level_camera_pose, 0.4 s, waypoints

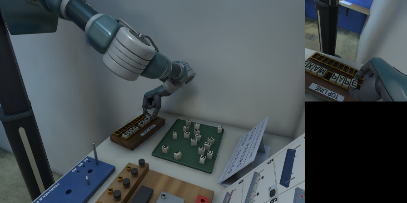R -20 386 709, -20 95 -26, -81 -1 59, 7, tips 15 32 124, 16 61 126, 7 45 63, -10 43 56, -22 42 51. Base. Camera 439, -1 41 91, 100 2 0
R495596427480595474419499559007t500500500i500500500m500500500r500500500l500500500 B500500500

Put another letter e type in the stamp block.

R495598427480595474419499559000t501513496i501488496m500499501
